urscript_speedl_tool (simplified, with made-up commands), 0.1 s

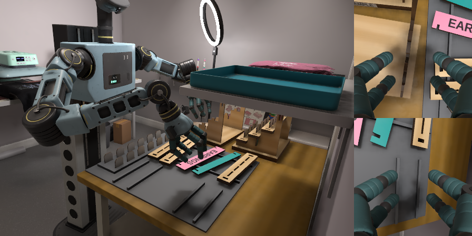R 69 335 683, 53 85 2, 77 -47 -44, 38, tips 18 -27 131, 19 27 131, -19 27 131, -19 -28 131. L 136 331 1087, 36 89 -27, -51 -5 -86, 50, tips 19 33 131, 19 -33 131, -19 -33 131, -19 33 131. Base. Camera 470, 2 31 95, 100 -5 0

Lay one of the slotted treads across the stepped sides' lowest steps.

right: speedl(in_tool([0.000, 0.000, 0.000, 0.00, 0.00, 0.00]), a=5)
right: rq_move(167)
right: set_thumb([0.000, 0.000, 0.000])
right: set_index([0.000, 0.000, 0.000])
right: set_middle([0.000, 0.000, 0.000])
right: set_ring([0.000, 0.000, 0.000])
left: speedl(in_tool([-0.067, 0.094, 0.005, 0.13, -0.40, -0.96]), a=5)
left: rq_move(138)
left: set_thumb([0.000, 0.000, 0.000])
left: set_index([0.000, 0.000, 0.000])
left: set_middle([0.000, 0.000, 0.000])
left: set_ring([0.000, 0.000, 0.000])
set_base([0.000, 0.000, 0.00])
